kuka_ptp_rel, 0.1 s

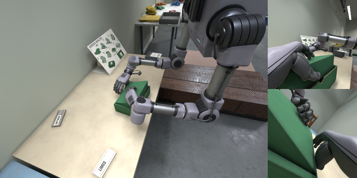R joints 6 -10 94 49 -71 -72, 495 -25 48, 24 41 -88, 37 80 47, 56, tips 14 12 125, 24 83 126, 5 84 125, -14 85 122, -36 86 109. L joints -3 6 106 83 -81 -34, 377 55 114, -26 -76 -59, -65 60 -47, 56, tips 16 -10 125, 23 -80 126, 5 -82 126, -14 -87 122, -37 -89 109. Torso joints 494. Base. Camera 335 651 714, 8 -72 -68, -100 -4 -7

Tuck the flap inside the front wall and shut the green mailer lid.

R: PTP_REL {A1 0.01, A2 -0.08, A3 -0.04, A4 -0.05, A5 0.02, A6 -0.03}
R: GRIP(59.0)
R: SET_thumb({thumb_x 0.5, thumb_y -1.4, thumb_z -0.1})
R: SET_index({index_x 0.1, index_y 1.2, index_z 0.0})
R: SET_middle({middle_x 0.0, middle_y 0.9, middle_z 0.0})
L: PTP_REL {A1 -1.31, A2 1.08, A3 1.36, A4 0.86, A5 1.56, A6 -1.96}
L: GRIP(54.8)
L: SET_thumb({thumb_x -0.2, thumb_y 2.1, thumb_z 0.0})
